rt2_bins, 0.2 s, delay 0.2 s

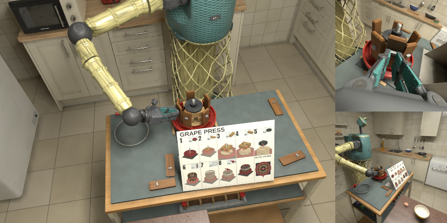R 611 -360 1024, -19 87 -46, 98 21 -1, 15. Base. Camera 1508 -527 2110, -64 10 -76, 24 97 -8

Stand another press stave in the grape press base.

0 128 128 122 128 128 128 239 128 128 128
